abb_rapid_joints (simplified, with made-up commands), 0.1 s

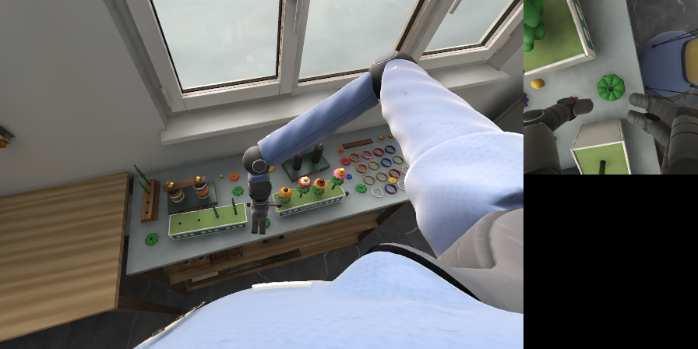R joints 78 31 -121 120 -62 -27 16, 488 -113 784, 0 1 -100, -94 34 0, 52, tips 0 -38 162, 15 37 163, -15 36 163. Torso joints 848. Base. Head -15 55. Camera 127 -25 1652, 55 -15 -82, -26 -97 0
MoveAbsJ [77.9,30.6,-120.8,120.3,-61.7,-27.4,15.7], v10, fine, tool0;
g_MoveTo 52.5;
Set_thumb [0.0,-38.4,161.9];
Set_index [15.2,36.6,163.3];
Set_middle [-15.2,36.5,163.1];
Set_torso [847.7];
Set_base [0.0,0.0,0.0];
Set_head [-15.0,55.0];

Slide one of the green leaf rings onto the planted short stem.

MoveAbsJ [77.4,30.7,-120.8,120.1,-61.3,-28.0,15.1], v50, fine, tool0;
g_MoveTo 52.3;
Set_thumb [0.0,-38.5,161.8];
Set_index [15.2,36.9,163.4];
Set_middle [-15.2,36.8,163.2];
Set_head [-14.9,54.9];
